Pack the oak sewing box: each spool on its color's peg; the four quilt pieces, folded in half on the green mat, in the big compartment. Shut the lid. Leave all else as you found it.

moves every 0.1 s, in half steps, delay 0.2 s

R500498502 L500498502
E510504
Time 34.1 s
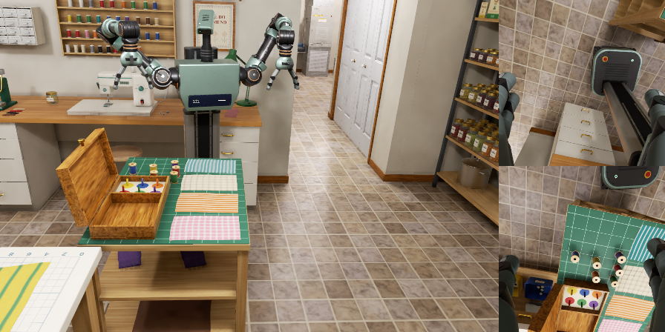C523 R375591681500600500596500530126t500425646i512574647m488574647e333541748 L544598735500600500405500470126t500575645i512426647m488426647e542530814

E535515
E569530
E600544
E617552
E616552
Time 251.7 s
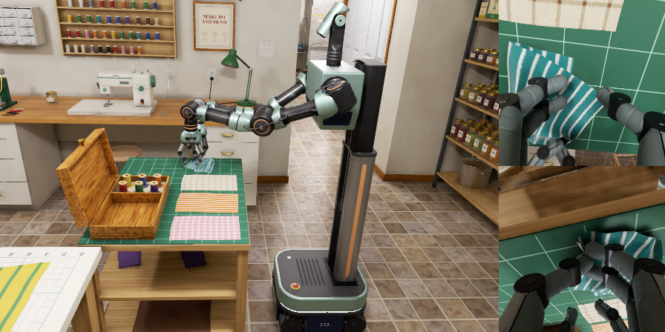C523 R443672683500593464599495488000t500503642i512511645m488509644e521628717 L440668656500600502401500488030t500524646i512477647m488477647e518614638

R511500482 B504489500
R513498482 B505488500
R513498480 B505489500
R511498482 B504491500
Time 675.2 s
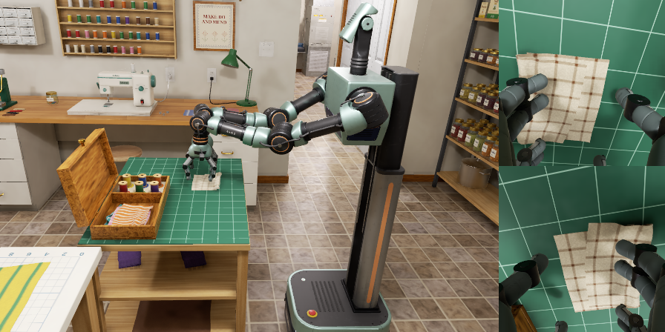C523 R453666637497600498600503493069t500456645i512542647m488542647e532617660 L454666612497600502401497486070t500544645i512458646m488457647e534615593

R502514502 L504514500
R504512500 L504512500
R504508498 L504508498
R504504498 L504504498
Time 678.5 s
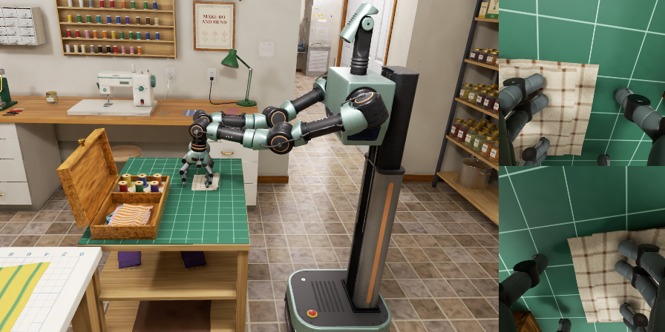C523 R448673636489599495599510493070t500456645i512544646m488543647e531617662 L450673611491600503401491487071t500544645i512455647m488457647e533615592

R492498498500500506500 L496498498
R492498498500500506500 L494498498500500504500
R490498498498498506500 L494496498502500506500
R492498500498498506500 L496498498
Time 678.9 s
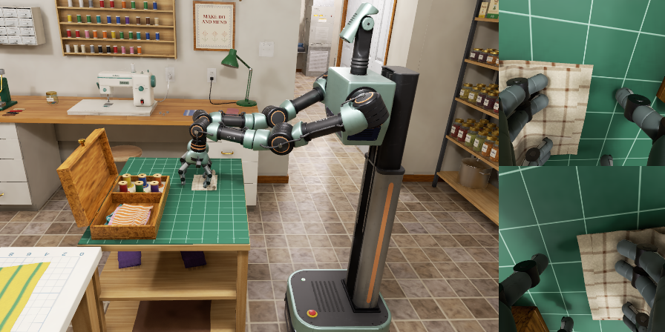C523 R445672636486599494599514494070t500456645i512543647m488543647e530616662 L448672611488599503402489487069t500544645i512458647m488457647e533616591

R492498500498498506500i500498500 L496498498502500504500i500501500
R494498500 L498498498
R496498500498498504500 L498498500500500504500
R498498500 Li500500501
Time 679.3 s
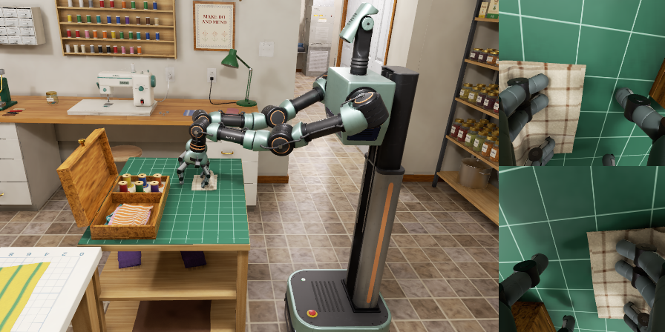C523 R443672636483598493598517495069t500456645i512542647m488543647e530616662 L447672611485599505402486486069t500544645i512458647m488457647e533616591

R500498500 L502498500i500499500
hold
Ri500500499
hold
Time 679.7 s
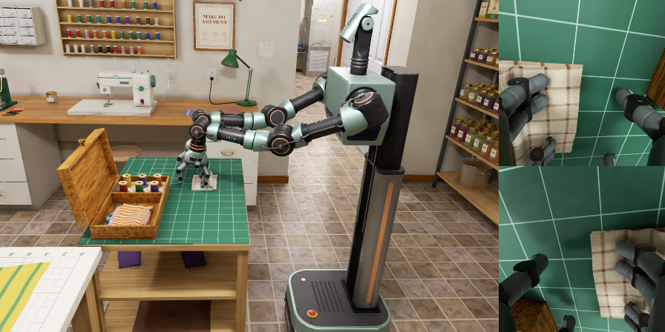C523 R442672635482598492598518496069t500456645i512542647m488543647e530615663 L446672610484599504402485487069t500544645i512458647m488457647e534617591

Ri500501500 Li500499500
R504496500t500505500i500495500m500495500 Lt500495500i500505500m500505500
R504494500 L504494500
R504488500t500505500i500495500m500495500 L504490500t500495500i500505500m500505500
R506482500t500505500i500495500m500495500 L504484500t500495500i500505500m500505500
R508478500t500505500i500496500m500495500 L506478500t500495500i500505500m500505500
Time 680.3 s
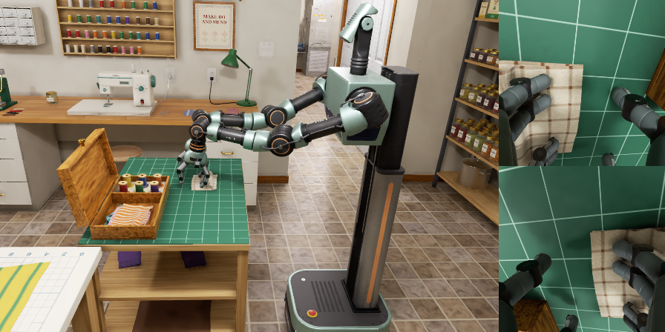C523 R442672635482598492598518496061t500460645i512538646m488539647e530615663 L446672610484599504402485487062t500540645i512461647m488461647e534617591

R510478500t500502500i500499500m500498500 L508476500t500499500i500501500m500501500
R510478500502500496500t500506499i500495499m500495499 L510476500500500498500t500494499i500504499m500504499
R514480501504500492500t500502500i500498500m500498500 L514480501500500494500t500497500i500502500m500502500
R518480501504500490500t500507499i500495499m500494499 L514482501498500492500t500493499i500506499m500506499
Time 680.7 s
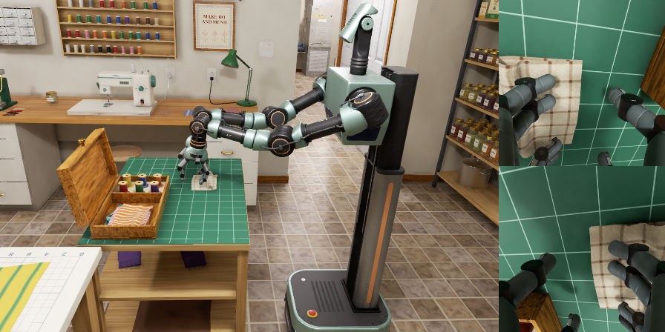C523 R443668635482598492598518496053t500464645i512534646m488535647e531616662 L447668611484599504402485487054t500536645i512465647m488465647e534617592

R522484501502500490500t500499501i500501501m500500501 L516484501498500490500t500501500i500500501m500501500
R522486501502500490500 L518484501498500490500
R526488501504500488500 L520486501498500490500m500498501
R526490501504500488500m500501500 L522490503498500492500i500499500
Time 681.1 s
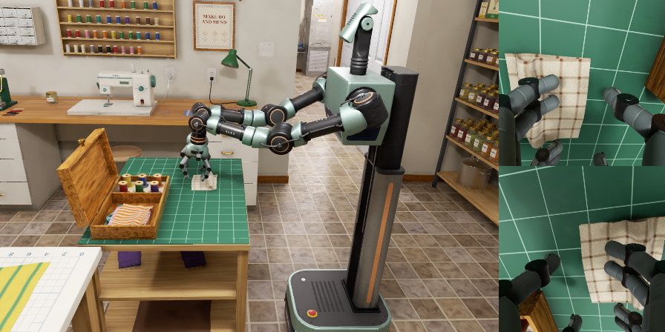C523 R446664635489599494599511496046t500468645i512532646m488531646e530614661 L449664611490599504401491487047t500532645i512468646m488469646e533615592

R524492501502500490500 L520490503500500492500
R520492501502500494500 L516494501500498494500
R516494501502500496500 L512494498500498496500
hold
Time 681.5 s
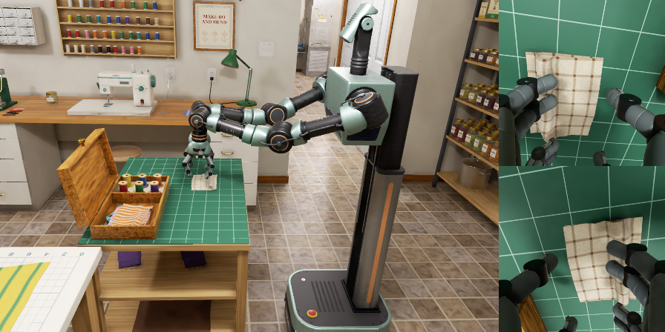C523 R451663636496600497600504496050t500466646i512533647m488533647e529613661 L453663611497600503401497487050t500534645i512467647m488467647e533614592

R506498500 L506496500
hold
hold
hold
B496500500
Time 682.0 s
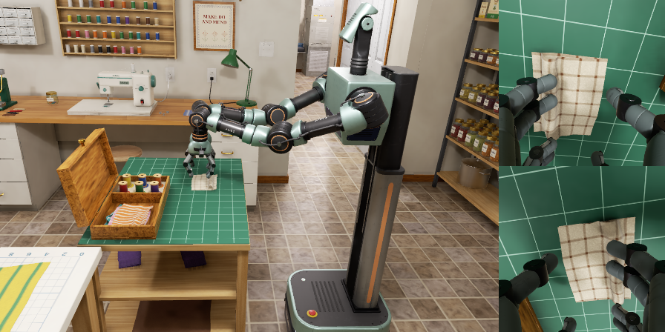C523 R452662636498600498600502496050t500466646i512533647m488533647e530613660 L454662611498600503401498486050t500534645i512467647m488467647e533615592

B484500500
B472500500
B467500500
B474500500
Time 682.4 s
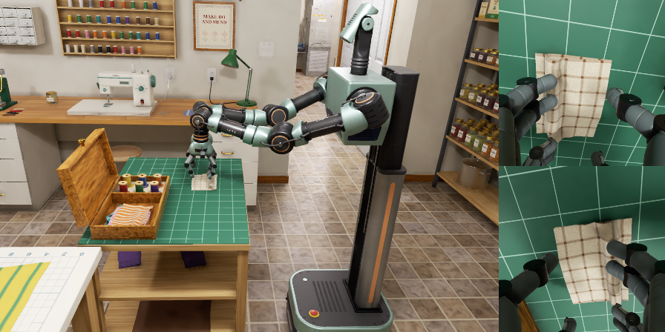C523 R455664636498600498600502496050t500466646i512533647m488533647e532613660 L457663611498600503401499486050t500534645i512467647m488467647e536615593

B488500500
hold
hold
hold
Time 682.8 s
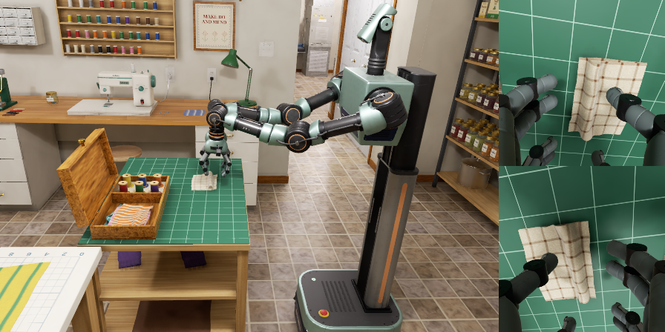C523 R467661636497600497600503496050t500466646i512533647m488533647e543613661 L469661612497600503401497486050t500534645i512467647m488467647e546615593

hold
hold
hold
hold
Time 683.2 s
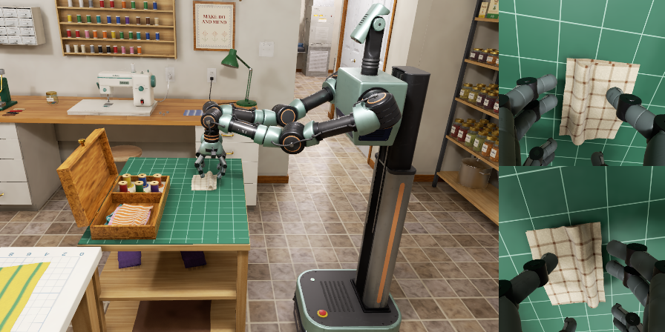C523 R464663636498600498600502496050t500466646i512533647m488533647e542613661 L466663612498600503401498486050t500534645i512467647m488467647e545615593

hold
hold
R504498500t500502500i500498500m500498500 L502498500t500499501i500502500m500502500
R504500500t500506500i500490500m500490500 L504500500t500491501i500510500m500510500
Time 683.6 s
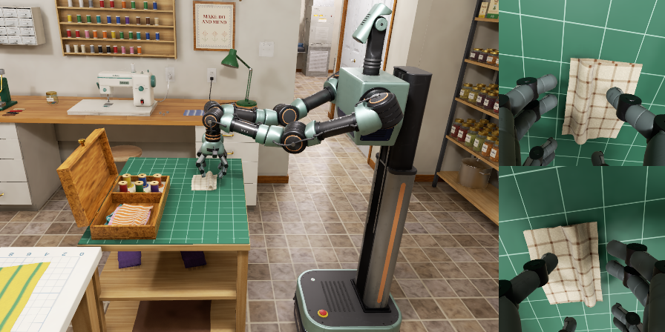C523 R464663636498600498600502496050t500466646i512533647m488533647e542613661 L466663612498600503401498486050t500534645i512467647m488467647e546615593

R502506502i500490500m500495500 L500506500t500498500i500503500m500502500
R498510504t500506500i500495500m500494500 L496510500t500493499i500506499m500506499
R496514504m500499500 L494512502498500500500t500495500i500505500m500505500
R498514502t500505499i500497499m500495499 L494514502t500494499i500504499m500505499
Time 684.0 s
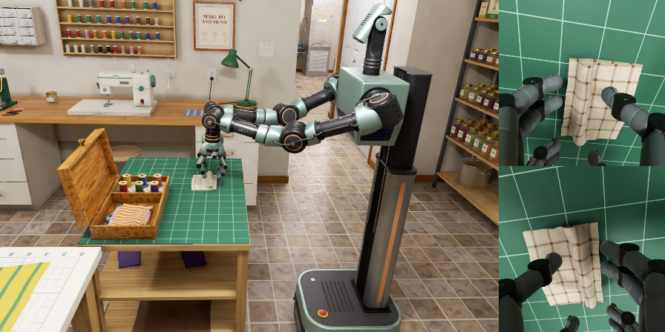C523 R464664636498600498600502496038t500471646i512525647m488527647e542613661 L466664612498600503401498486041t500530646i512472647m488472647e545614593

R500514502502500500500t500503500i500498500m500497500 L498516502498498500500t500498500i500502500m500502500
R500514502502502498500t500505499i500496499m500496499 L500516500t500497499i500502499m500502499
R502516502t500501500i500501500m500500501 L502516500t500493498i500506499m500506499
R504516502i500500501m500499500 L502516498500500500500t500499500i500501500m500501500
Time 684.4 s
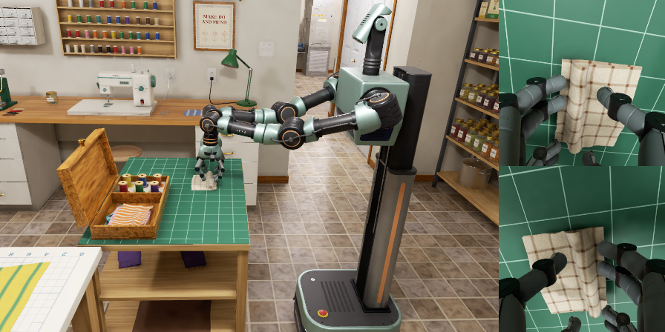C523 R463667637498600498600502496030t500476646i512523646m488523647e541611662 L464667612498600502401499485031t500524645i512476646m488476646e543610592

R506518500i500500501 L504516500t500495499i500504499m500504499
R504512500t500499500 L506512500t500503502i500498501m500498501
R504508500502498500500 L506508500498500500500t500503501
R506502502 L506504498
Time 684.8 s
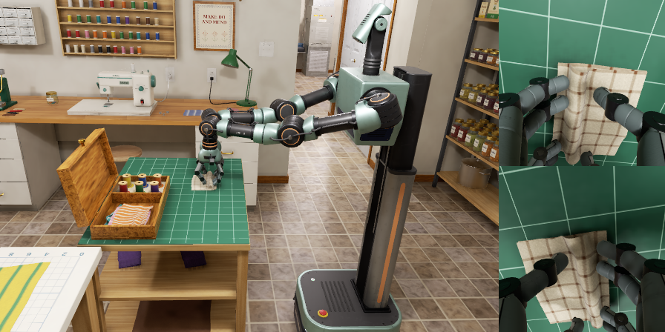C523 R462672637499600499600501495028t500477645i512523647m488522647e539608662 L464672612499600501401499485023t500520644i512480645m488480645e542608592

R506500500500500500500
hold
R506496502
hold
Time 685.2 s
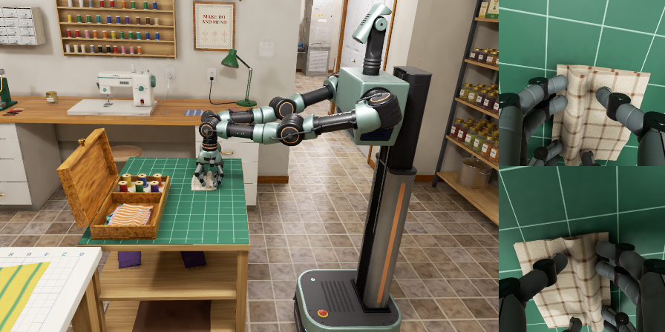C523 R462673636499600499600501496029t500476645i512522647m488522647e539606662 L464673612499600501401499485029t500523645i512478646m488478647e542607592

hold
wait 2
L508496500
hold
L508496498
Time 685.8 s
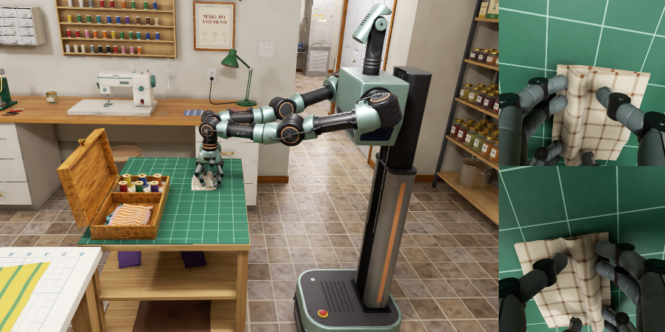C523 R462673636499600499600501496029t500476645i512522647m488522647e539606662 L464673612499600501401499485029t500523645i512478646m488478647e542607592

hold
hold
hold
L506498500
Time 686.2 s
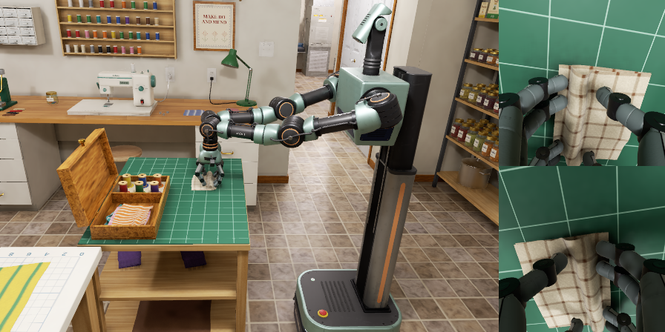C523 R462673637499600499600501496029t500476645i512522647m488522647e539606662 L464672612499600501401499485029t500523645i512478646m488478647e543609592

R506498502 L506500500
R506500502
R506500502 L506500498
R506500500
R506500500 L506500498
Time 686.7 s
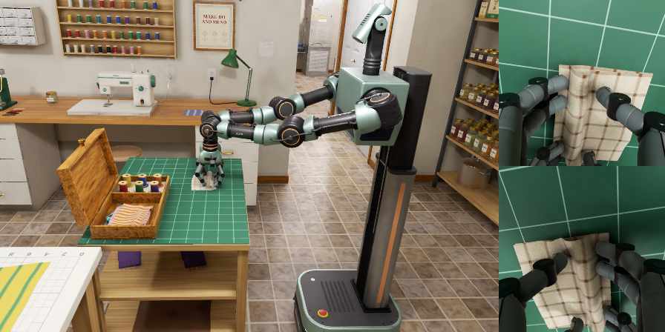C523 R462673637499600499600501496029t500476645i512522647m488522647e539606662 L464673612499600501401499485029t500523645i512478646m488478647e543608592

L504500500
hold
hold
hold
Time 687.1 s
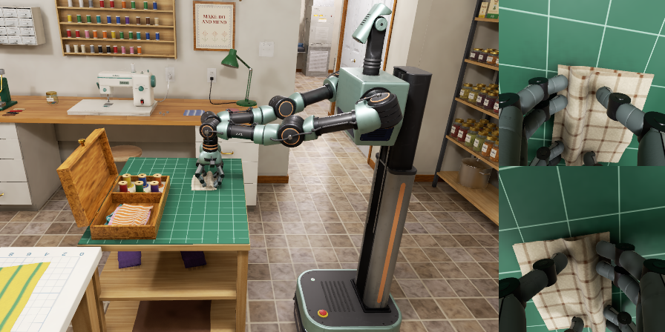C523 R462674636499600499600501496029t500476645i512522647m488522647e538605662 L464674612499600501401499485029t500523645i512478646m488478647e542608592

R508498502
R508500502 L506498498
L506500498
R506502502i500501500 L506500498
L506502498
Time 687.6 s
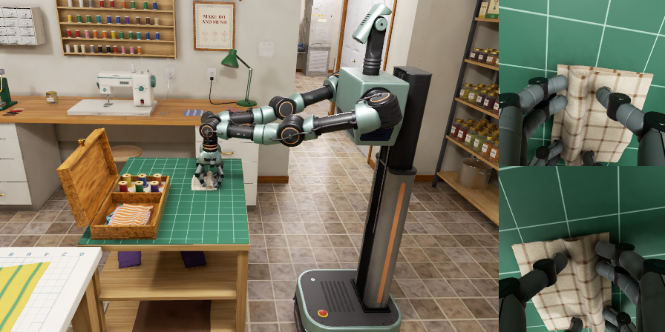C523 R462674636499600499600501496028t500476645i512522647m488522647e538605662 L464674612499600501401499485029t500523645i512478646m488478647e542608592

R506500502i500501500
Rm500501500
Ri500502500
hold
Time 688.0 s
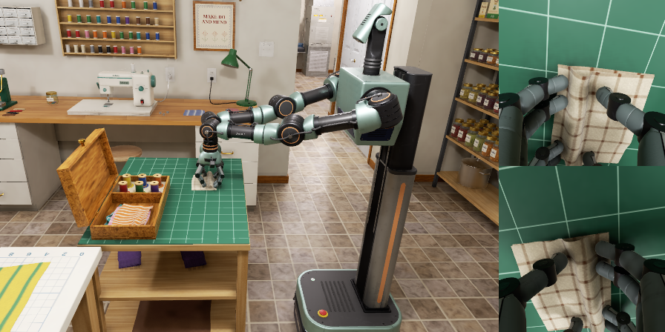C523 R462674636499600499600501496028t500476645i512522646m488522646e538604662 L464674612499600501401499485028t500523645i512478646m488478646e542607592

Li500499500
Li500498501
Rt500505500i500497500m500496500 L506500498t500496500i500504500m500504500
R508500502i500496500 L508500498
R510500502m500496500 L510500498t500496500i500504500m500504500
R512500502t500505500i500496500m500496500 L510500500t500496500i500504500m500505500
R512500502t500505500i500496500m500496500 L510500500t500496500i500504500m500504500
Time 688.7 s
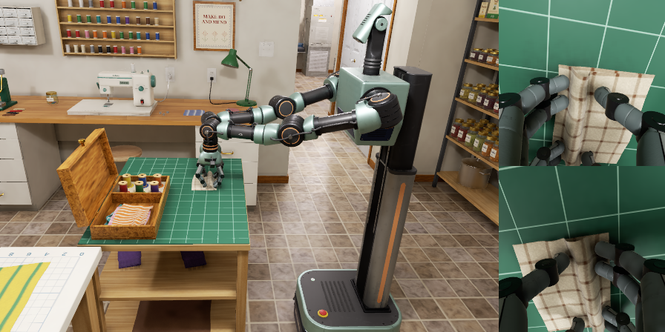C523 R463674637499600499600501496024t500480645i512521646m488520646e538605662 L464674612499600501401499485024t500521645i512480646m488480646e542608592

R512498500m500496500 L510500500t500496500i500504500m500504500
R512498500t500505500i500496500m500496500 L512500500t500496500i500504500m500505500
R510498500t500505500m500496500 Lt500496500i500504500
R510498500t500505500i500496500m500496500 L510498498t500496500i500504500m500504500
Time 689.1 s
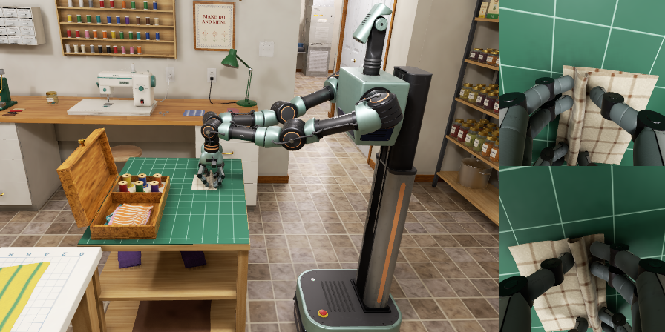C523 R464674637499600499600501496014t500484645i512516646m488516646e541611662 L466674612499600501401499485015t500516645i512485646m488484646e544612592

Rt500505500m500496500 Lt500496500i500504500m500505500
R506496500t500505500i500496500m500496500 Lt500496500i500504500
Rt500505500m500496500 L504498500t500496500i500504500m500505500
Rt500505500i500496500m500496500 Lt500495500i500504500m500505500
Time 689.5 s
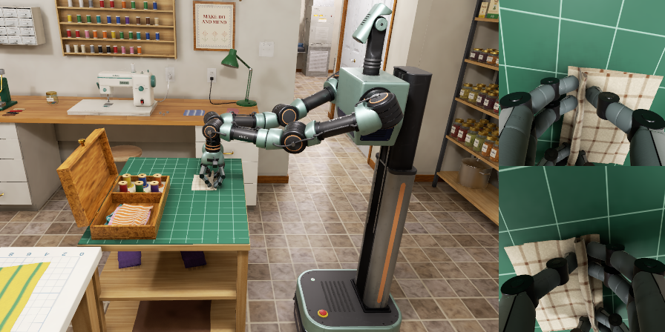C523 R465674637499600499600501496005t500490645i512512646m488511646e542613662 L467674612499600501401499485006t500512645i512489646m488489646e545615593

Rt500505500i500496500m500495500 Lt500495500i500504500m500505500
Rt500505500m500495500 Lt500495500i500505500m500505500
Ri500495500m500494499 Lt500494500i500505500m500506500
Rt500502499m500492499 Lt500494499i500506500m500507499
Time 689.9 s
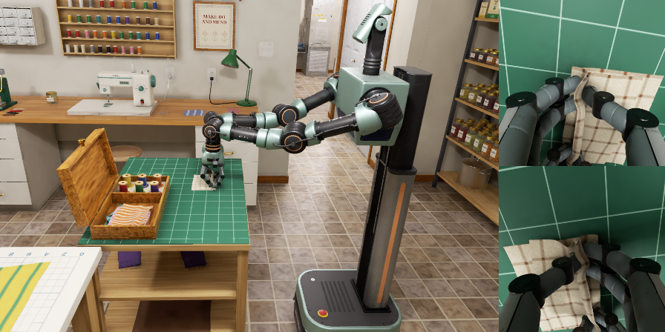C523 R465674637499600499600501496000t500494646i512509646m488509647e542613662 L467674612499600501401499485000t500508646i512493647m488493647e545614593

Ri500494500m500494499 Lt500495498i500503499m500504498
Ri500493499m500497498 Lt500489495i500508496m500509496
Rt500505498i500497499m500495498 Lt500484492i500512494m500513494
Rt500510496i500494497m500491497 Lt500482491i500513494m500515494
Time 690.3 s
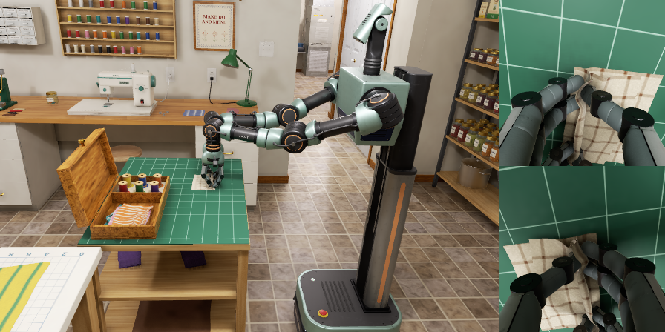C523 R465674637499600499600501496000t500494647i512507648m488507649e542613662 L467673612499600501401499485000t500507647i512494648m488494648e545614593

Rt500514493i500490495m500487495 Li500513494
Rt500517492i500487494m500485494
Rm500485493 L502500498500500500500
Rt500516492i500488494
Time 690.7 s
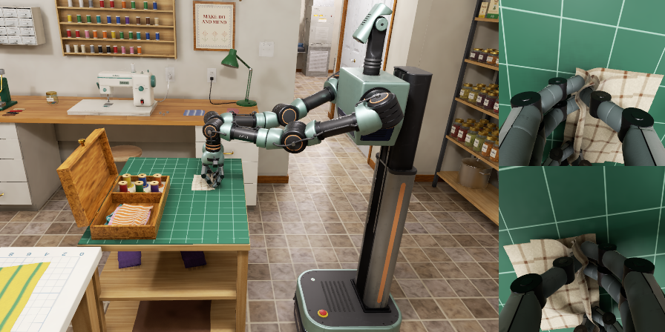C523 R465674637499600499600501496000t500495647i512507648m488507648e542613662 L467674613499600501401499485000t500506647i512495647m488494648e545614593

hold
hold
R502498502 L502498498
R502496502 L504496498500500500500
R504490502 L504492498
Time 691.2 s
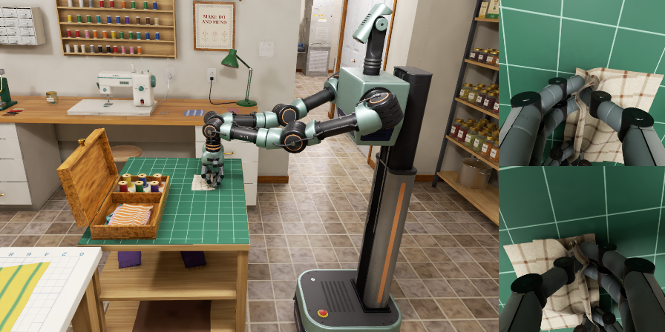C523 R465674637499600499600501496000t500495646i512507647m488507648e542613662 L467674613499600501401499485000t500506647i512495647m488495648e545614593

R506484502 L506486498
R508480502 L506482498500500500500
R508478500498500500500 L506478498
R504476500 L506478498
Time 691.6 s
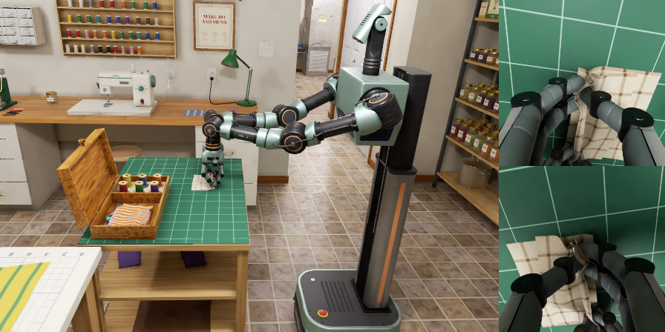C523 R465672637499600499600501496000t500495646i512507647m488506648e542614661 L467672613499600501401499485000t500506647i512495647m488495648e546615593

R504476502 L504478500502500500500
R502478502 L504480500
R504478500 L502478498
R502476500 L502478498
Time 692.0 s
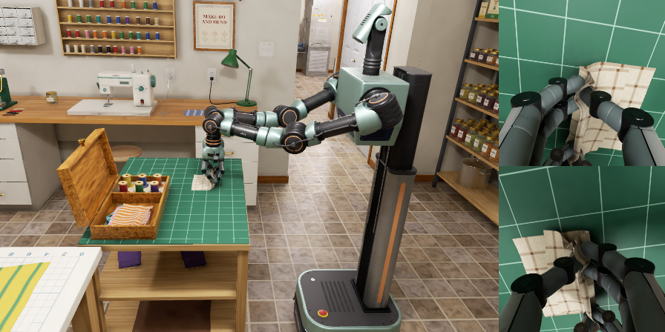C523 R466668637499600498600501496000t500495646i512507647m488506648e543614661 L467668613499600502401499485000t500506647i512495647m488495648e546615593

R502478500500500502500 L502478498
R502478502 L502478500500500502500
R502480502 L500478500
R500480502498500500500 L500480498
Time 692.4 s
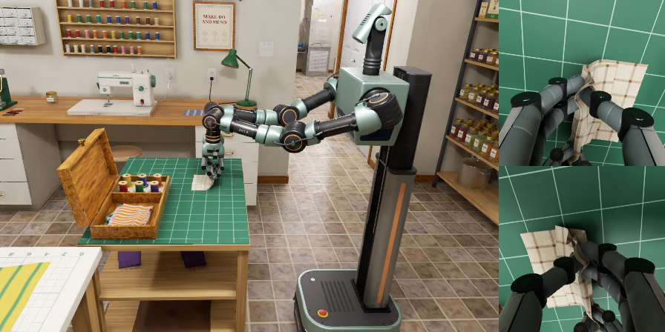C523 R465663636499600498600501496000t500495646i512507647m488506648e542614661 L467664613499600502401499485000t500506647i512495647m488495648e545614593

R502484500 L502482498
R502486502 L502486498
R502490502 L502490500502500500500
hold
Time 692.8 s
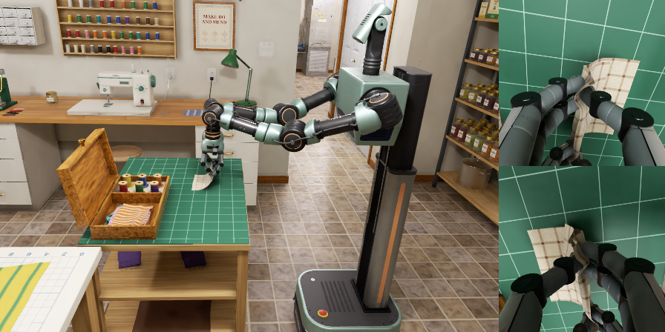C523 R465660636499600497600501496000t500495646i512507647m488506648e542612661 L467660613498600502401499485000t500506647i512495647m488495648e545613594

L504498498
hold
hold
R504494500 L504494498
R504488500 L502490500
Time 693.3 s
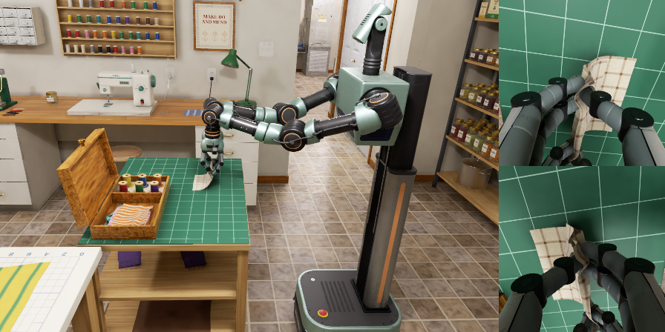C523 R465659637499600497600501496000t500495646i512507647m488506648e541612661 L466659613498600503401499485000t500506647i512495647m488495648e545613593

R502480500 L502482500
R502476498500500502500 L502474500498500500500
R502470498 L502468502
R504466498 L500464502
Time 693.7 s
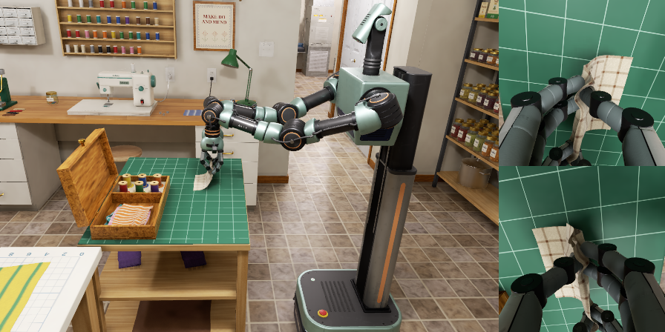C523 R464657636499600497600501496000t500495646i512507647m488506648e541611661 L466658613498600503401499485000t500506647i512495647m488495648e544612593

R502464498 L502464502
R502464498 L502462502
R502464500 L502464502
R504464500 L502464500
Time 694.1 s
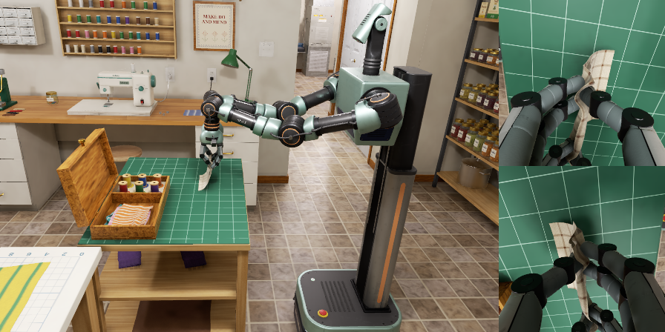C523 R464651636498600497600502496000t500495646i512507647m488506648e541609660 L466651613498600502401499485000t500506647i512495647m488495648e543608594

R504462500 L504464500
R504464500 L504464500
R502464500 L502462500
R502464500 L502464500
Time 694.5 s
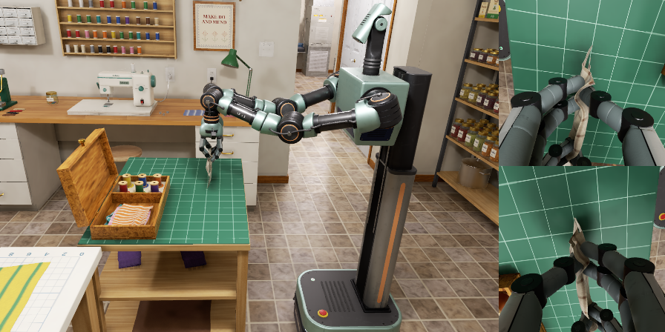C523 R464644636498600497600502496000t500495646i512507647m488506648e539606660 L465644613498600502401499485000t500506647i512495647m488495648e542605594

R504464502 L504464500
R504462502 L504464498
R504464502 L504464498
R504466500 L504464498
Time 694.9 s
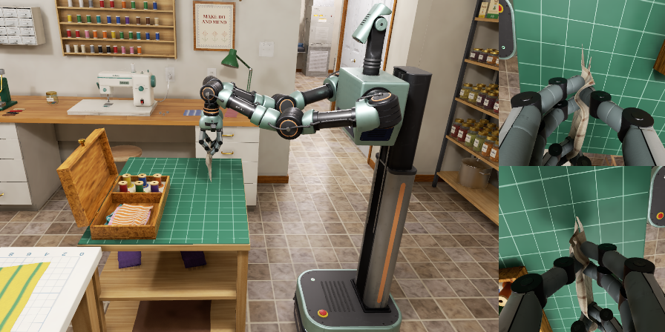C523 R464636636498600497600502496000t500495646i512507647m488506648e538602660 L465637613498600502401499485000t500506647i512495647m488495648e541601594

R504466500 L504466500
R504470500 L504470500
R504480502 L504480498
R504488502 L504488498
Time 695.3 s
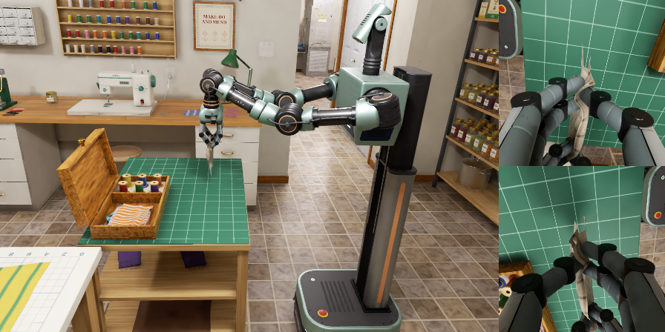C523 R464629636498600497600502496000t500495646i512507647m488506648e537598660 L465629613498600502401499485000t500506647i512495647m488495648e540597593

hold
R504496500 L504496500
hold
hold
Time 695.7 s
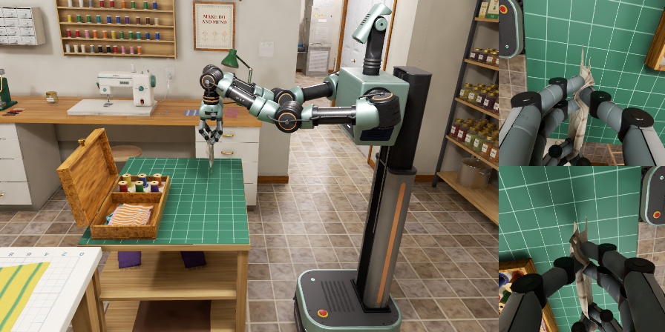C523 R464627636498600497600502496000t500495646i512507647m488506648e537596660 L465627613498600502401499485000t500506647i512495647m488495648e539595593

hold
hold
L504500500
hold
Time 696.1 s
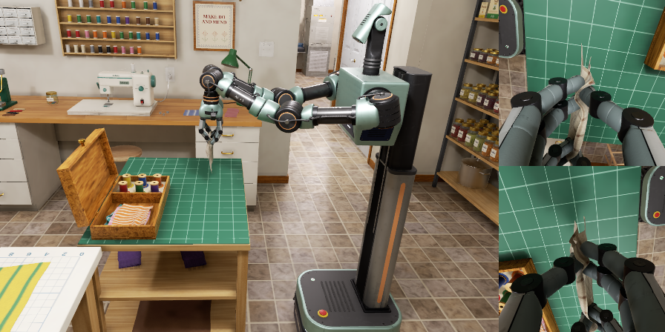C523 R464626636498600497600502496000t500495646i512507647m488506648e537596660 L465626613498600502401499485000t500506647i512495647m488495648e539595593

hold
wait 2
B501501500
B504506500
B510514501
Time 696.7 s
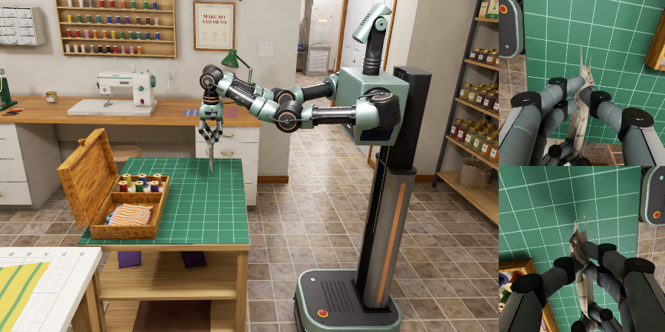C523 R464627636498600497600502496000t500495646i512507647m488506648e537596660 L465627613499600502401499485000t500506647i512495647m488495648e539595593

B517523501
L498502490 B523531501
B529539502
R500500494502500500500 B533544502
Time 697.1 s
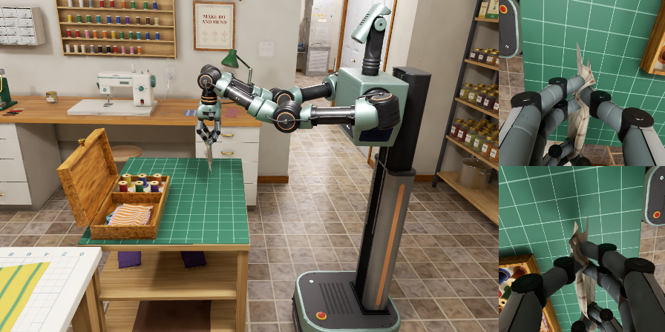C523 R461626632498600497600502496000t500495646i512507647m488506648e533596655 L462626609498600502401499485000t500506647i512495647m488495648e536595588

B537549502
B539552502
B540554503
B541555503
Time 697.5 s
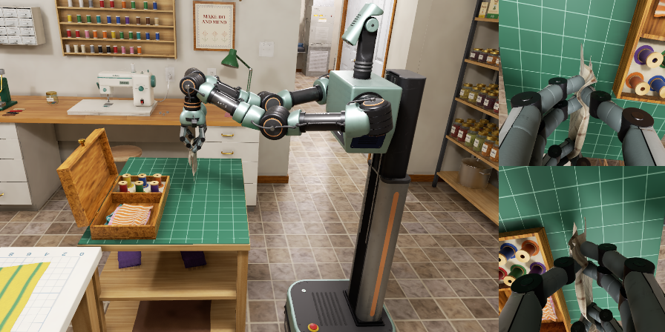C523 R447627611498600498600502497000t500495646i512507647m488506648e520596636 L449627588498600502401499485000t500506647i512495647m488495648e523595568

B541555503
B538551502
B536549502
B532543502
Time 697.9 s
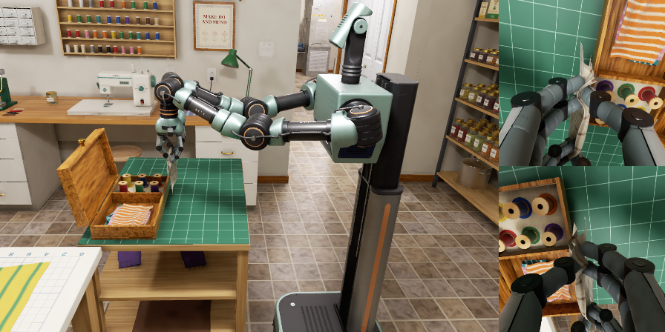C523 R431627585498600498600502497000t500495646i512507647m488506648e504596611 L433627562499600502401499484000t500506647i512495647m488495648e507595544

B528538502
B523530502
B517522501
B511514501
